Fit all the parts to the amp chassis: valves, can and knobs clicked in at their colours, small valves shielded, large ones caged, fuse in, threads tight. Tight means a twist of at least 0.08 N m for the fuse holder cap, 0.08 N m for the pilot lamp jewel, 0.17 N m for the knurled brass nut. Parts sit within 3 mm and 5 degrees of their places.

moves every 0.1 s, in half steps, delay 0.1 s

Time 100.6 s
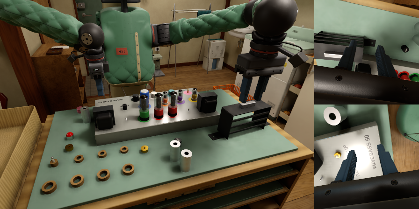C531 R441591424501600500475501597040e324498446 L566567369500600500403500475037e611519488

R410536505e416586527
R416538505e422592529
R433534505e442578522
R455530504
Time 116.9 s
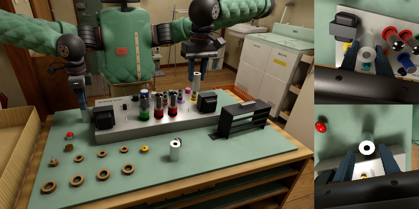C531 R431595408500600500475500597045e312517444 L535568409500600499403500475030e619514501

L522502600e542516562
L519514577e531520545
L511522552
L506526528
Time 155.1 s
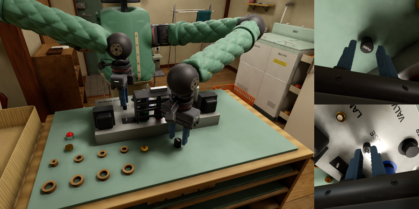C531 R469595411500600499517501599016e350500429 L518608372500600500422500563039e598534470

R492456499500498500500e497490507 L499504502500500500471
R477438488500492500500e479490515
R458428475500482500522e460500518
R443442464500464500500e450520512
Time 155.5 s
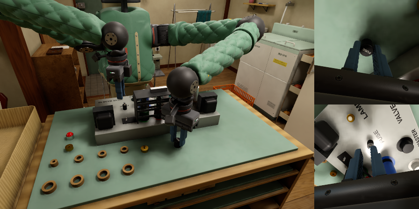C531 R467587409500600499514501599016e346498432 L518610372500600500422500563024e598535469

R436462461500446500500e445534508
R434484461500432500500e449544503
R435492459499420502500e450550501 L501494503
R438496462499416502500e457550500 L501474503
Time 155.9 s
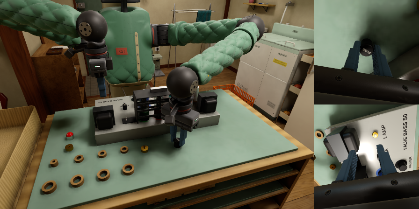C531 R451578399501600500469501595038e333503436 L518610372500600500422500563024e598535469

R438500462499412502500e459550501 L500452504
R438500462500414500500e462546502 L498430506e489476500
R440504463500424500500e468542504 L495418507e487470499
R439516465499438502500 L492408510e484466498
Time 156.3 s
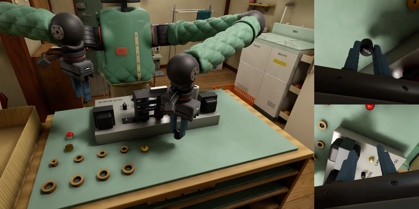C531 R437579390501600500418501557038e321513439 L517599373500600500422500563024e598530470

R442530466499450502500 L485404516500496500500e485464500
R454558471499468502500 L478402522500490500500e482458501
R465582480499484502500 L469404529500482500500
R480580490 L457416537500468500500
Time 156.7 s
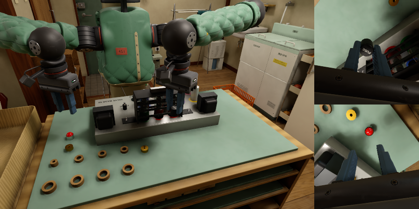C531 R426589383500600500404500528038e314521441 L513578376500600499419501558024e596520473

R495564496 L450430544502454501500
R500548500498500499500 L444444549500438500500e470456499
R501532503 L444462549500428500500e468456498
L442476548499422502500e467462495
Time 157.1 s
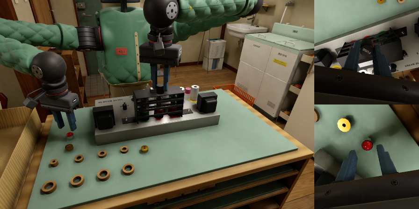C531 R424603382501600500404501527038e312528440 L501564385501600499403501522024e592509475

R501502503 L444486549501418503500e469464496
L446494547501418503500e467464497
L447498546499420502500
L445504547500424500500
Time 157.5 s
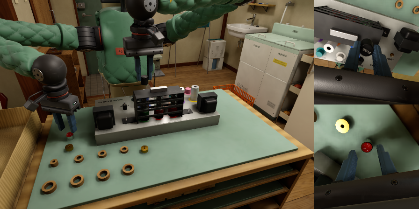C531 R424605382501600500404501527038e312529439 L489562395500600500407500462024e586498477

L445510547500430500500e463472491
L445522547499442502500e463476490
R501496503 L447534546499456502500e465486486
L456556540502470501500e468506477
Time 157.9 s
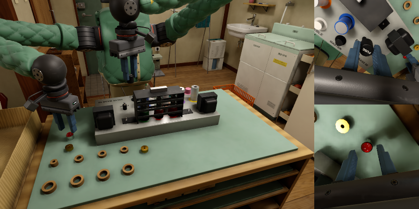C531 R424604382501600500404501527038e312529439 L476566405500600499436500423024e579490477

L463570533502482501500e473520470
L477568519499492502500e482526469
L491558511
L500540506
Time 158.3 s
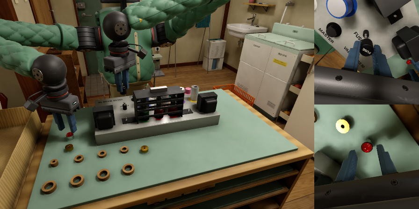C531 R424604382501600500404501527038e312529439 L469580410500600500446500416024e574491474

L500528504
L500512504
hold
hold
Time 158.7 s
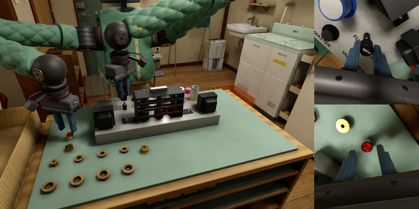C531 R424604382501600500404501527038e312529439 L469587411500600500446500416024e574494471

hold
hold
hold
R504496501
L501498503
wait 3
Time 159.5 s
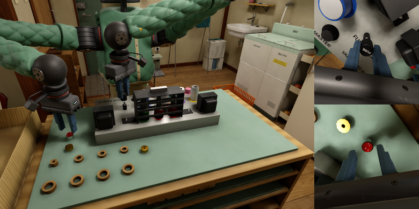C531 R424604382501600500404501527038e313529439 L469587411500600500446499416024e574494471

L502500501
L502504501501500498500
L502506501
L501506503
L501508503
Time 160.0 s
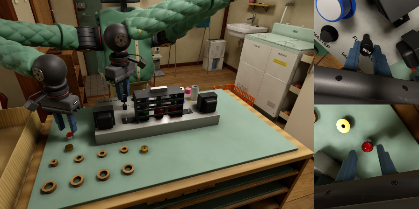C531 R424604382501600500404501527038e313529439 L469588411500600500446500416024e574494471

L501508503
L501506503
L501506503
L501508503
